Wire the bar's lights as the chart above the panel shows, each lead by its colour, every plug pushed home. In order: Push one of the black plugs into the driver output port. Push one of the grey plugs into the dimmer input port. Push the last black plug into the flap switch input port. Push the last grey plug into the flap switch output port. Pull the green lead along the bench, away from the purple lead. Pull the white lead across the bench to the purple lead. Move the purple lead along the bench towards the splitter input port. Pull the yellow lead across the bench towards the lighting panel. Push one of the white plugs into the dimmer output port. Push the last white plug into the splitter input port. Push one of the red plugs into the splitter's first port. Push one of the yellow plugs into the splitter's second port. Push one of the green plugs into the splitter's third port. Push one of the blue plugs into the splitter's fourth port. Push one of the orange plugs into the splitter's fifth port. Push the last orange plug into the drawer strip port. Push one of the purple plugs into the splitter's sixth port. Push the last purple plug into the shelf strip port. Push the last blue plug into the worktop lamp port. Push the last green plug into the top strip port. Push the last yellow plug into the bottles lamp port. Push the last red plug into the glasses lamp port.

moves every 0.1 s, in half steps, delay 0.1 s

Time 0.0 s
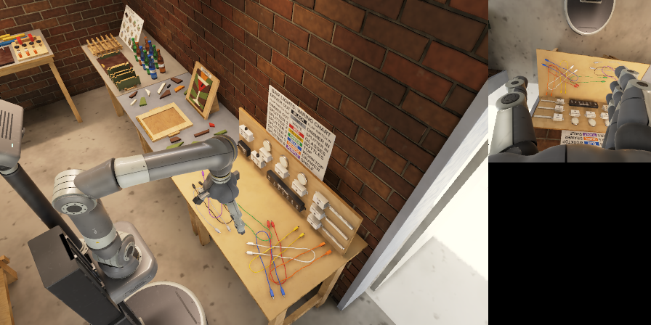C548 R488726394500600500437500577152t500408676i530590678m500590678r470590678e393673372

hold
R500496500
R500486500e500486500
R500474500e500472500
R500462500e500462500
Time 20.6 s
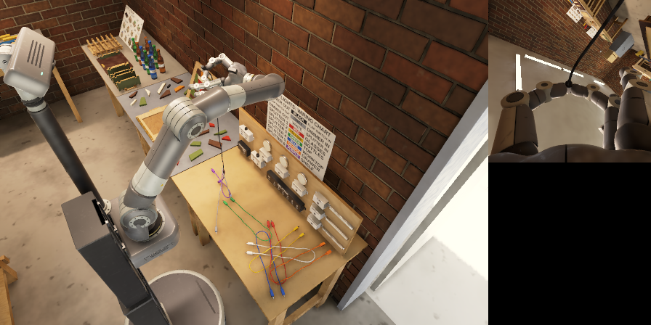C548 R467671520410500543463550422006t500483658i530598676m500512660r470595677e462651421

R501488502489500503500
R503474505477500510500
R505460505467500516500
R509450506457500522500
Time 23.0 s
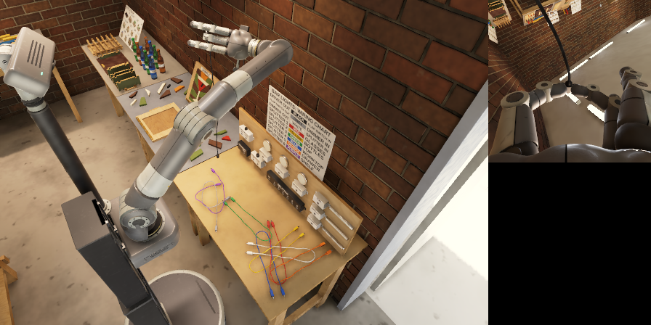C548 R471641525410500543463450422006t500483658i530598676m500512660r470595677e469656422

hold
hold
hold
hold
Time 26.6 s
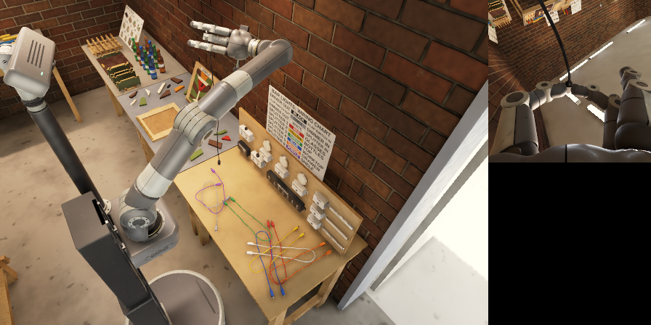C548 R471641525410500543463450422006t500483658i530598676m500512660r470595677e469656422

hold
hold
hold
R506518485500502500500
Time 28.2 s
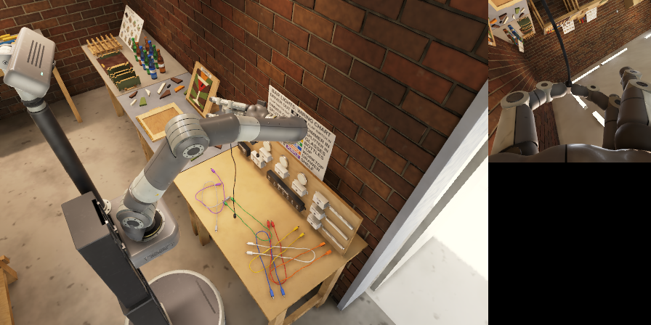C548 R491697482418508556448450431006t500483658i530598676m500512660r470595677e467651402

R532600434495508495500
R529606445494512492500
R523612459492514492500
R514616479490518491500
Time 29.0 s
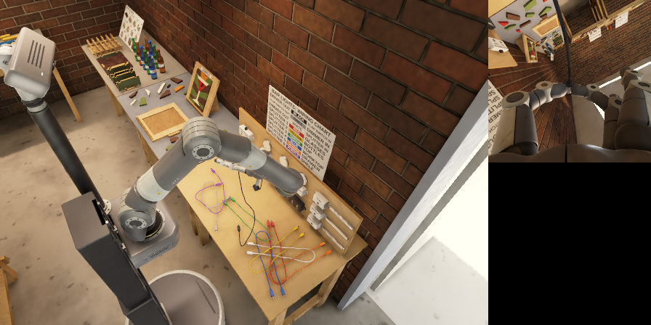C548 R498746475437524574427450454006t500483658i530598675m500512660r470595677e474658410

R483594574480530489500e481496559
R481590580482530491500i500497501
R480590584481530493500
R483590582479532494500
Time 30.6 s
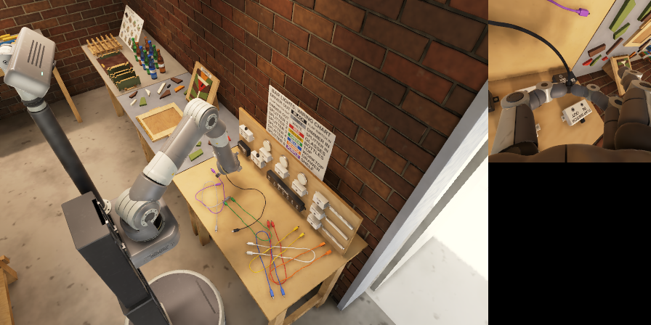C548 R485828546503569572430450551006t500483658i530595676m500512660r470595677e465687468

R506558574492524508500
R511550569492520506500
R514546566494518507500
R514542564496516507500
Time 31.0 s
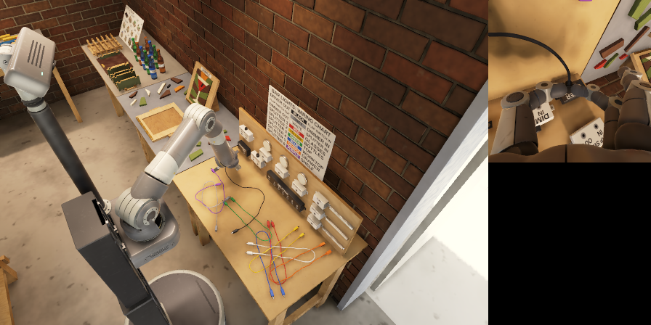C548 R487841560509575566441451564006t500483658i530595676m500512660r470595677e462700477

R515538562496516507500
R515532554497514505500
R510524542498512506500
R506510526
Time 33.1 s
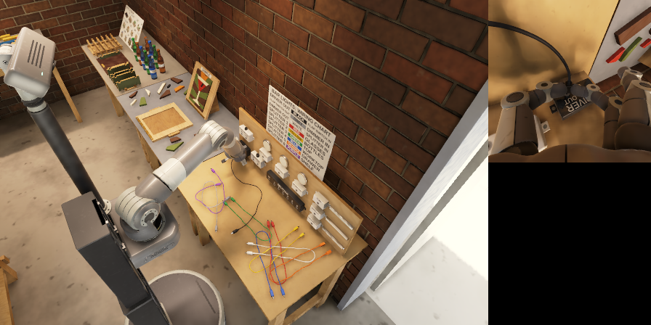C548 R497849576509577563449450570006t500483658i530595676m500512660r470595677e474718474

R509498504
R509498504
R511498507
R512500509
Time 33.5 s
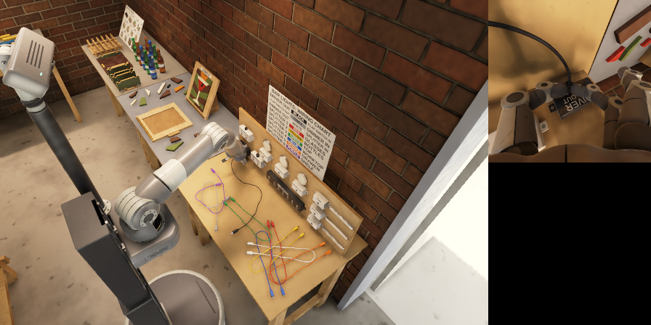C548 R498849577509577563449450570006t500483658i530595676m500512660r470595677e475719473

R514498510
R516498510
R519498513
R521500514
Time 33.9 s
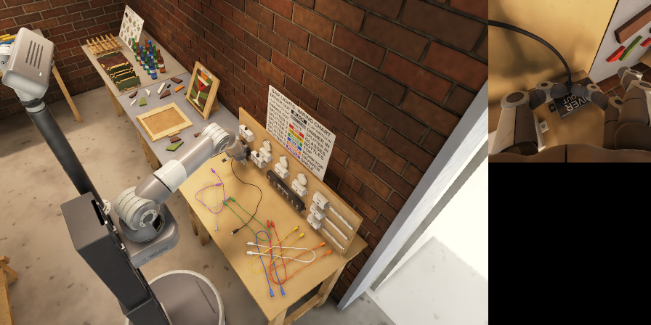C548 R498849577509578562449450570006t500483658i530595676m500512660r470595677e476720472

R523498516
R523498516
hold
R514500510
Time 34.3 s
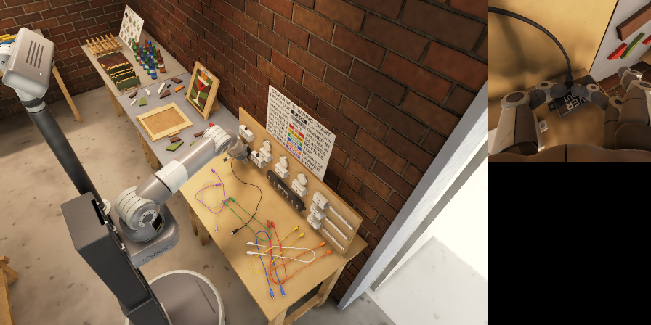C548 R500849578509578562449450570005t500483658i530595676m500512660r470595677e477721471

hold
hold
hold
R509498504
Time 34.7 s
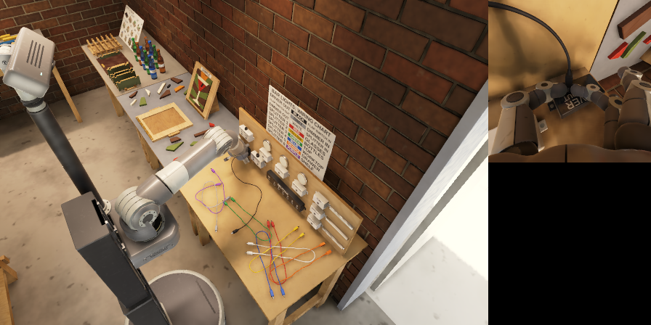C548 R501849579509577563449450570005t500483658i530595676m500512660r470595677e478722471

hold
hold
R504498501t500510495m500485492
R502498501t500501499m500498499
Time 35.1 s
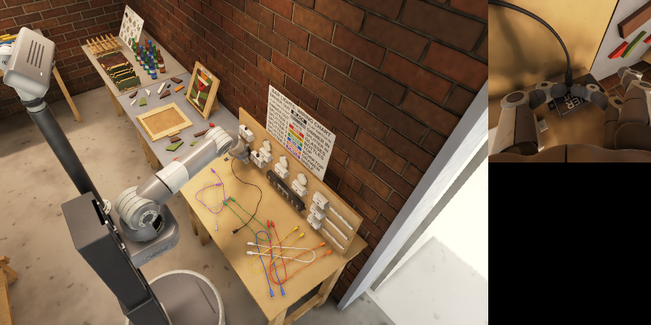C548 R501849579509577563449450570005t500483659i530595676m500511660r470595677e478722471

R500500500t500499499m500501500
R498502499t500497499m500503500
R488512497506504502500t500496500m500505500
R485514496512508503500t500495500i500507497m500506500r500507497e453492539
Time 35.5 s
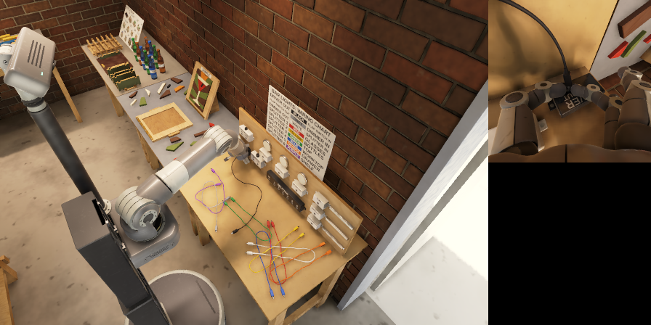C548 R500850578510576564450448569010t500481658i530595676m500514660r470595677e476721473

Rt500497500i500518490m500505500r500517491e459490531
R498498499502502499500t500499500i500520488r500521487
Ri500518488r500518488
Rt500506500i500515489m500496500r500515488
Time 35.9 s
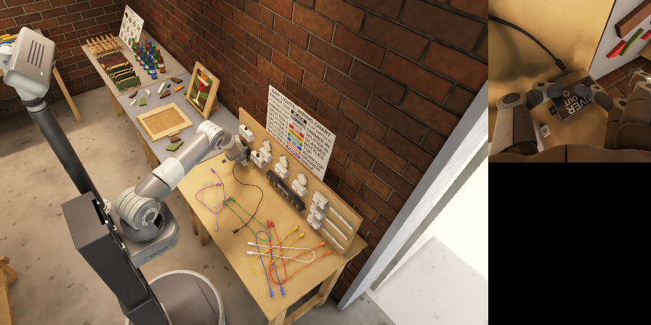C548 R499850578511574567452445568017t500478658i530615665m500519660r470615665e470720477

hold
Rm500495500
Rt500504500m500495500
R500500500t500504500m500495500
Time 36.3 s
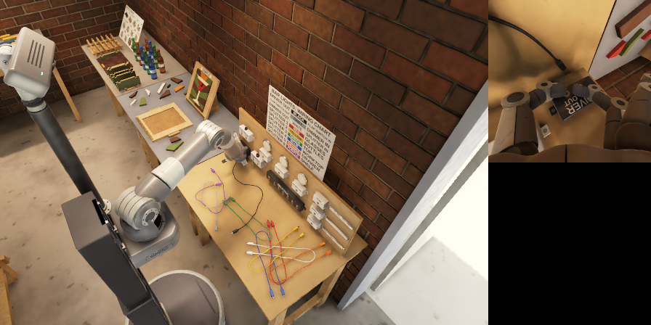C548 R499850578511574567452446569006t500484658i530625657m500513660r470624657e469720477

Rm500495500
Rt500504499m500495500
Rt500504499
R500502500499500502500t500504500
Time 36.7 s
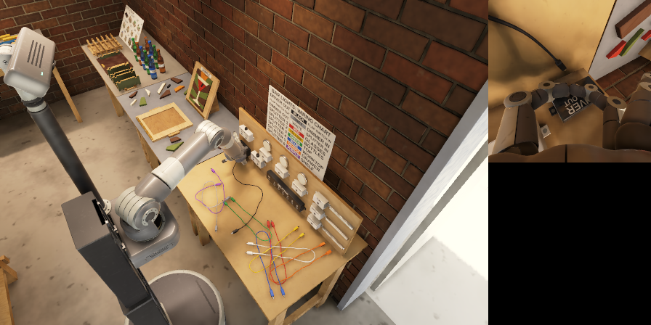C548 R499850578511574566452446569000t500487658i530625657m500508660r470625657e469720477

R498504501496498507500t500501499i500499501m500497499r500499501
R507498504494498509500t500501499i500496503m500496498r500494505
R517492506i500495504r500493506
R515494506502500499500t500502499i500495504r500493506
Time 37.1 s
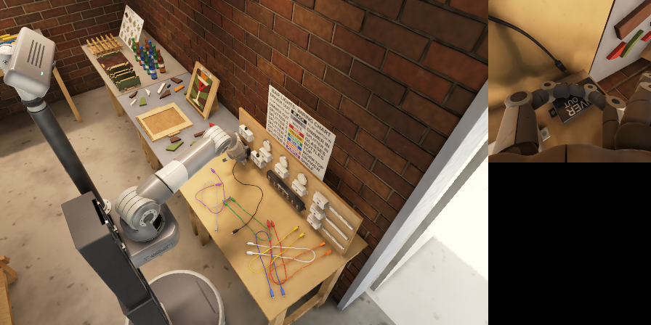C548 R500850579508576564453446570000t500488658i530621660m500507660r470620661e478724471

R507500506i500492506r500493505
R502500507503500497500r500496503
Ri500494504r500497502
Ri500496503r500497502
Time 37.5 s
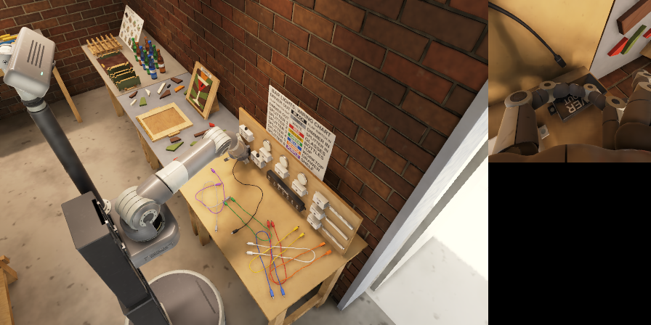C548 R501850580509575566452445569000t500488658i530613666m500507660r470614665e476724473

R502498501
Rt500501498r500497502
Rt500501499
Rt500497499i500503498m500502499r500503498
Rt500490501i500510493m500511500r500509493
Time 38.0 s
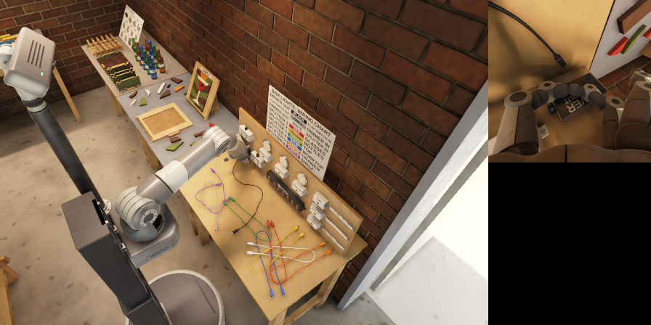C548 R501850580509575566452445569000t500487658i530611668m500508660r470611667e476724473

Rt500487500i500513490m500516500r500513490
Rt500487501i500510492m500514501
Rt500489501r500506495
Rm500503500
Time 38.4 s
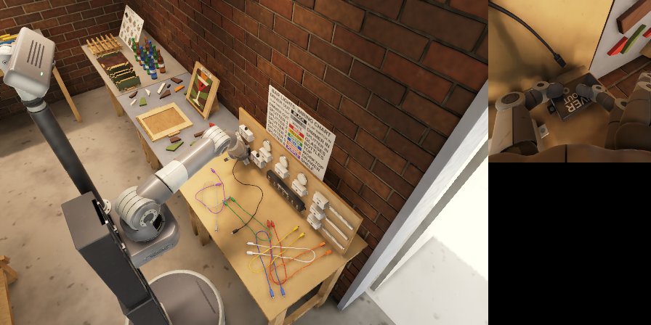C548 R501850580510575566452445569025t500475657i530623659m500523660r470624658e476724473

Rt500494502
R501502498
R497502497495494495500t500498501
R491502496488488491500
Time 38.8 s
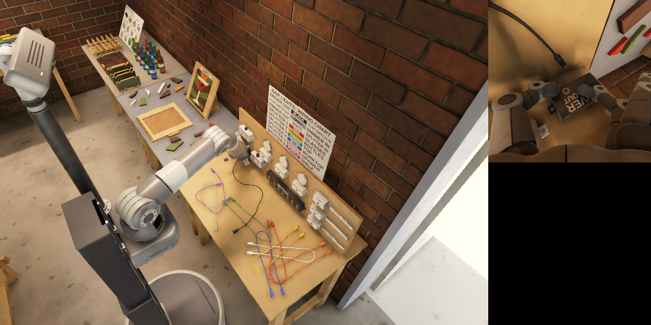C548 R501850580510576565450447569030t500470658i530623658m500524660r470625657e476723473

R483502495483482487500t500502500
R481502493480478482500t500503500
R479502493478476482500
R477504492480478482500t500502500
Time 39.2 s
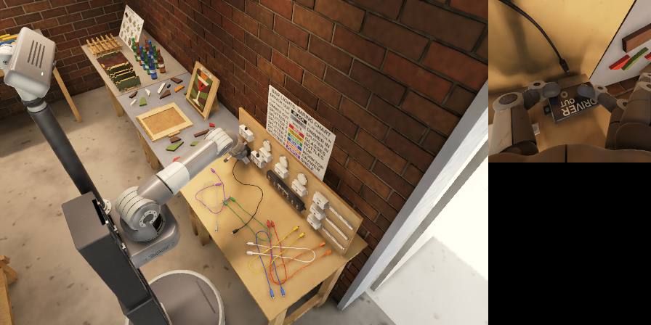C548 R497851579510583555434464566028t500472658i530623658m500524660r470625657e478725471

R481504493484482483500
R486502496489486487500
R492502498493494494500
R498500499498498499500
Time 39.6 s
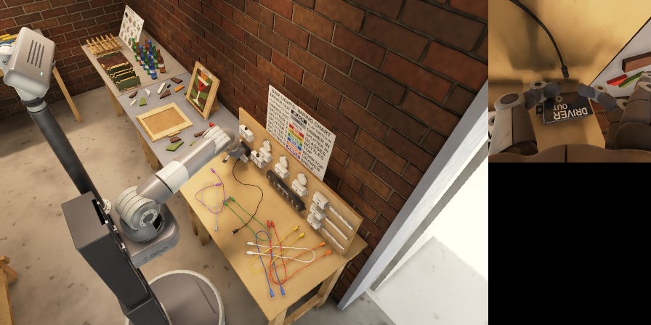C548 R494852577513587548425477561027t500473658i530623658m500524660r470625657e476723473

hold
hold
R498500499
hold
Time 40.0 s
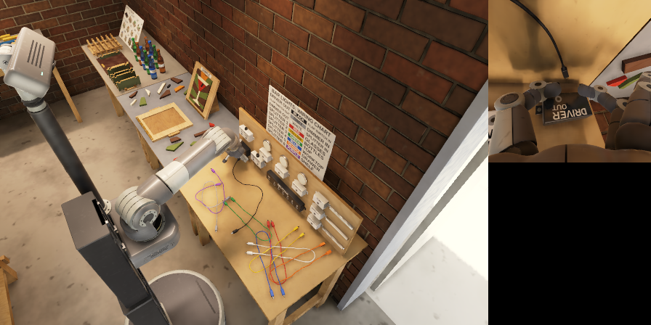C548 R494852577512587548425476561027t500473658i530623658m500524660r470625657e476724473

R500502500
R503514503
R504530507500498500500
R507536506
R505534505500498500500
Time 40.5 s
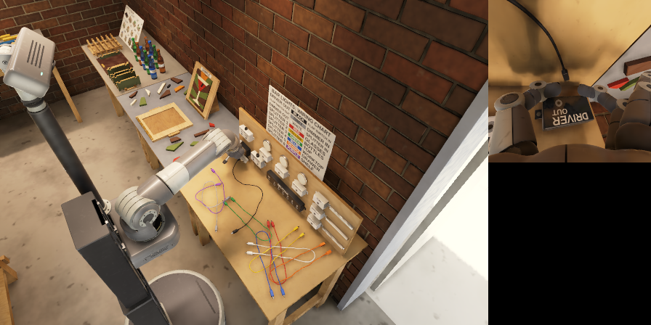C548 R495856578512587548424477561027t500473658i530623658m500524660r470625657e476730473

R501528502
R500524500
R500512500
hold
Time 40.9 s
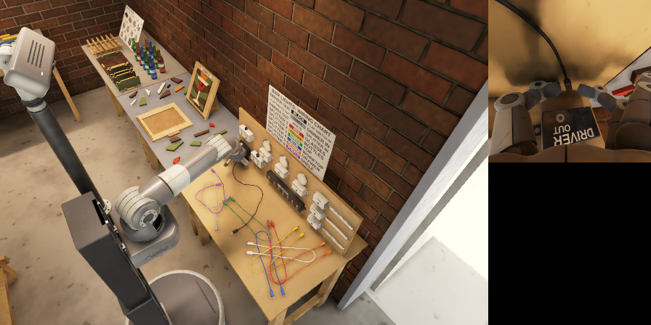C548 R495862579511587548424477560027t500473658i530623658m500524660r470625657e476735473

R500500500
Rt500504500m500496500
Rt500505500m500495500
Rm500495500
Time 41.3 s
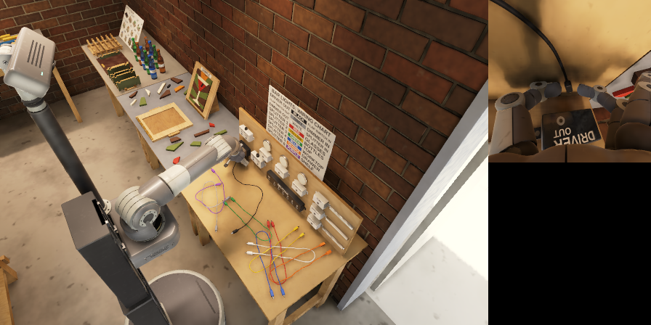C548 R495862579512587548424477560022t500476658i530623658m500521660r470625657e476735473

Rt500504499m500495500
Rt500503499m500495500
Rt500503500m500495500
Rt500503500m500495500
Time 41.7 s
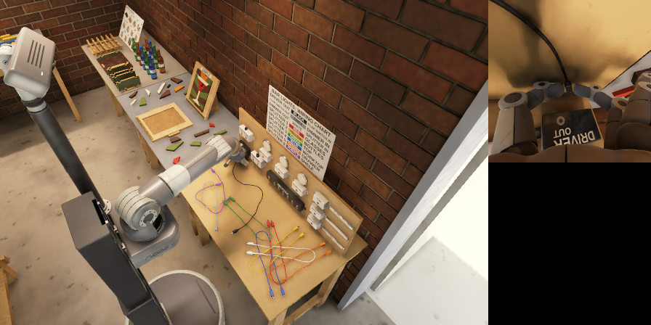C548 R495862579512587548424477560012t500480658i530623658m500515660r470625657e476735473

Rt500504500m500495500
Rt500504500m500495500
Rt500502498m500496497r500499501
Rt500508495i500498501m500486491r500496504
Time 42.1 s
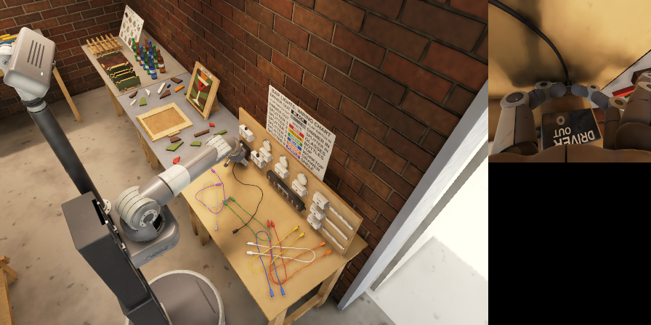C548 R495862579512587548424477560007t500482659i530623658m500512661r470625657e476735473

Rt500513491i500494505m500478485r500493506
Rt500514491i500491507r500491507
Rt500515491i500493505m500478486r500490507
Ri500495503r500494505
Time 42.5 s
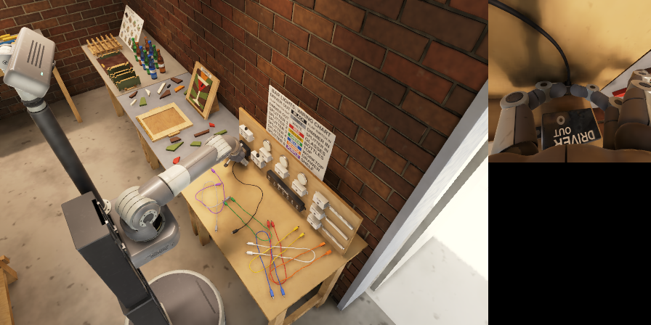C548 R495862579512587548424477560006t500482658i530610669m500511659r470611668e476735473

Rt500517489i500499501m500476484r500498501
hold
R500498500i500503498r500499501
R500482500r500494503
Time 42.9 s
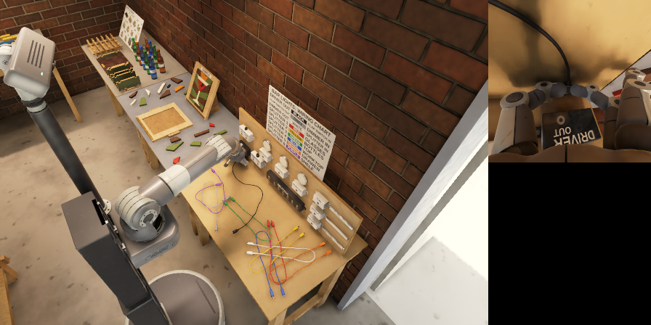C548 R495862579512587548424477560006t500482658i530607671m500511659r470609670e476735473

R500464500
R501448498i500501499r500497502
R499438496502502501500r500495502
R494424490505508505500
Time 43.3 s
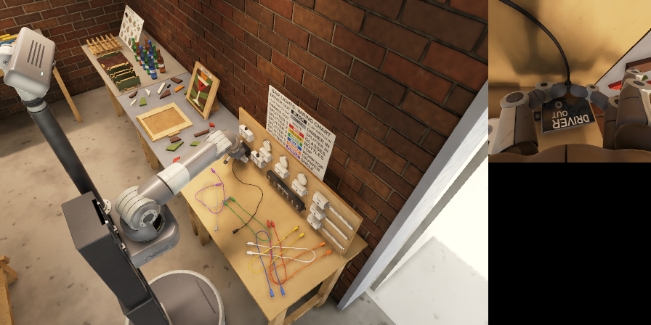C548 R495852578512586549424476561005t500482658i530604673m500511659r470603673e477725472

R486416484508512510500r500498501
R479444476510514511500m500476484r500496502
R472480472510516511500
R466498473509516513500r500497501e412444545
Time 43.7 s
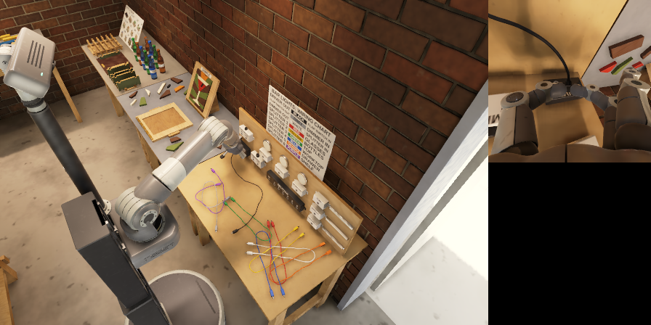C548 R491840574511584554433466566005t500483658i530603674m500511660r470597676e469707474

R470494474510516511500r500498500e408454542
R480496472510516509500e423474536
R498520483512518509500e451510531
R513546497514518510500e481542524
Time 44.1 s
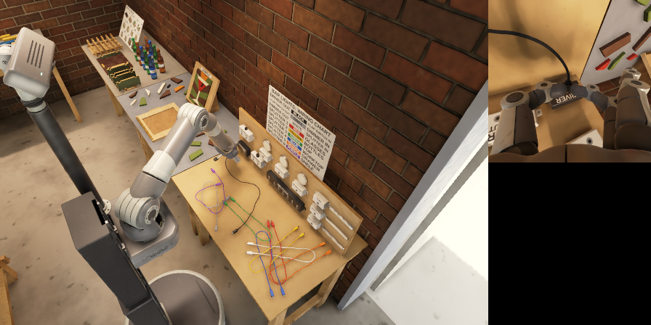C548 R487840569511579560445455570005t500483658i530603674m500511660r470594676e454702482

R523550508509512506500e502550515
R524536512503506503500
R513518507502502501500
R504506501
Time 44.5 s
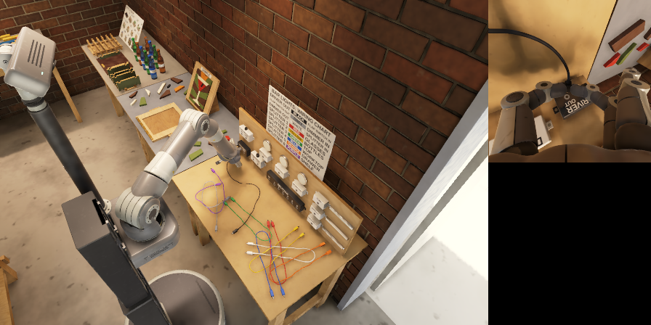C548 R491849571512577562451450572005t500483658i530603674m500511660r470594676e455710484

hold
hold
R507500504499496502500
R516498508499494502500
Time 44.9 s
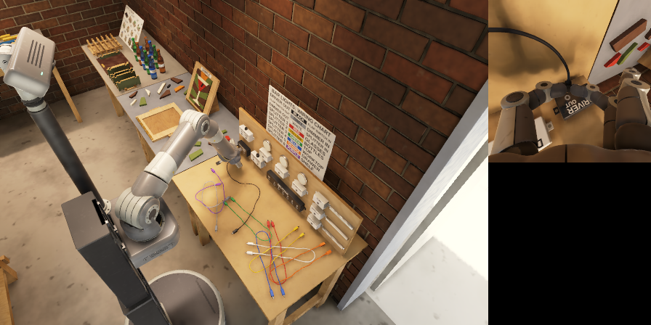C548 R491849571511577562450450571005t500483658i530603674m500511660r470595676e457711483

R522496510
R520496511500498500500
R516498510
R514500508
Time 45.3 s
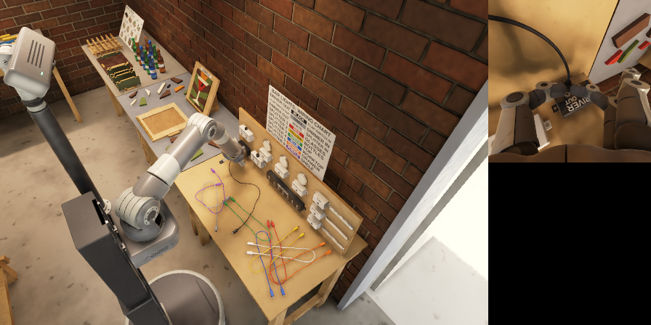C548 R495848574510578562449450570005t500483658i530603674m500511660r470595676e463713480

R513502507
R507502506
R505500505
R507498506
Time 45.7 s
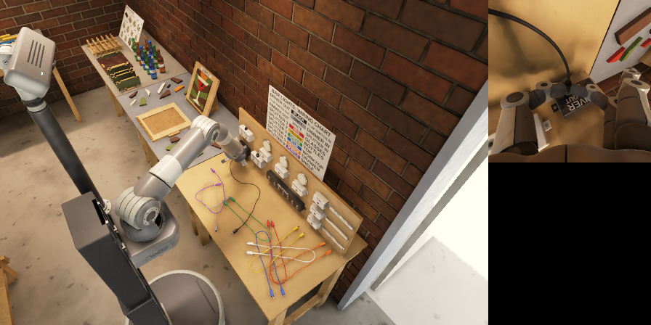C548 R497849575510578562449450570005t500483658i530603674m500511660r470595676e466715479

R509498506
R509498506
R509496506
R510496509
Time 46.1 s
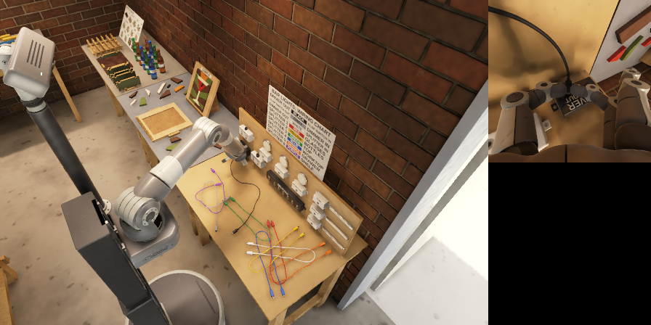C548 R498849575510578562449450570005t500483658i530603674m500511660r470595676e468716478

R512498509
R512498511
R513498512
R515498512
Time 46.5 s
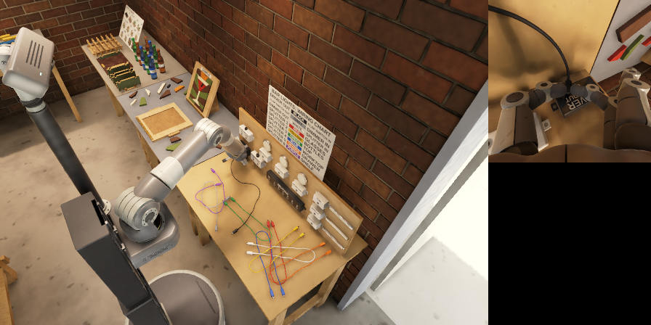C548 R499849576510578562449450570005t500483658i530603674m500511660r470595676e469717477

R513498512
R515498512
R513498512
hold
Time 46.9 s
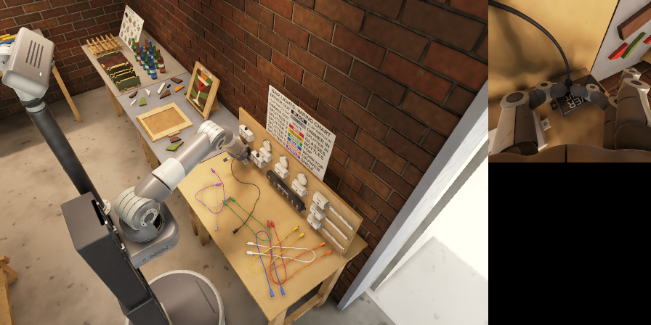C548 R500848577510578562450450570005t500483658i530603674m500511660r470595676e472718475

hold
hold
R503498505t500512492i500504498m500481488
R499498502t500504498i500501499m500493497
